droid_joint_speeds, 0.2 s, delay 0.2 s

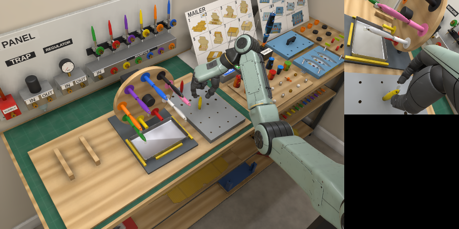R joints 104 55 61 42 -104 -68, 56 -693 917, 6 -4 -100, 93 -35 7, 16, tips 19 31 149, 21 81 150, 8 52 89, -14 48 80. Torso joints 513. Base. Camera 517 27 1732, -28 -61 -74, -92 39 3

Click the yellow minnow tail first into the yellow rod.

[0.00, 0.03, -0.07, 0.01, 0.01, -0.01, 0.87, 0.000, 0.000, 0.000, 0.000, 0.000, 0.000, 0.000, 0.000, 0.000, 0.000, 0.000, 0.000, 0.000, 0.000, 0.000, 0.00]
